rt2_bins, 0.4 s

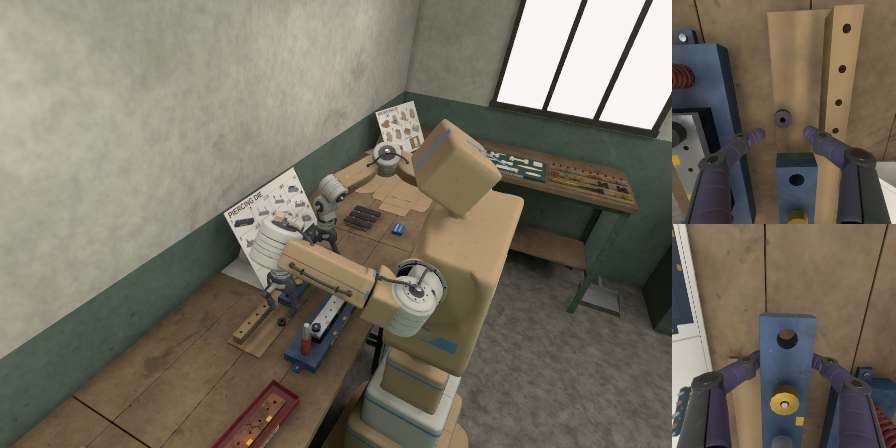R 450 -118 56, 0 -1 -100, -100 -6 0, 42, tips 0 -28 145, 0 31 146. L 416 178 67, 0 0 -100, 100 7 0, 43, tips 0 30 146, 0 -29 147. Base. Camera -93 849 938, 39 -74 -55, -86 -50 7

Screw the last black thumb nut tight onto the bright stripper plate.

0 128 128 128 128 128 128 199 128 128 128 128 128 128 127 129 113 128 128 128 169 128 128 128 128 128 128 128 128 128
